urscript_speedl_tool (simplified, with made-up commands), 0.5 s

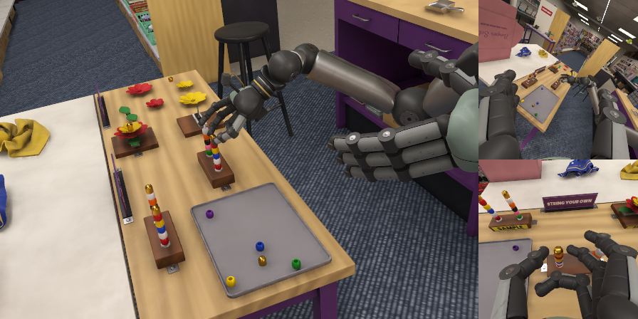R -126 535 977, -79 57 -23, -30 -3 95, 28, tips 0 -24 145, 23 49 147, 0 21 147, -23 -22 98. L 134 235 448, -63 15 76, 66 -41 63, 126, tips 0 76 145, 23 -74 147, 0 -74 147, -23 -74 147. Base. Camera 668, -7 53 85, 99 12 0

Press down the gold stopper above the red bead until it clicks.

right: speedl(in_tool([0.013, 0.000, -0.010, 0.02, 0.20, 0.00]), a=5)
right: rq_move(196)
right: set_thumb([0.000, 0.000, 0.000])
right: set_index([0.000, 0.000, 0.000])
right: set_middle([0.000, 0.000, 0.000])
right: set_ring([0.000, 0.000, 0.000])
left: speedl(in_tool([0.000, 0.000, 0.000, 0.00, 0.00, 0.00]), a=5)
left: rq_move(0)
left: set_thumb([0.000, 0.000, 0.000])
left: set_index([0.000, 0.000, 0.000])
left: set_middle([0.000, 0.000, 0.000])
left: set_ring([0.000, 0.000, 0.000])
set_base([0.000, 0.000, 0.000])
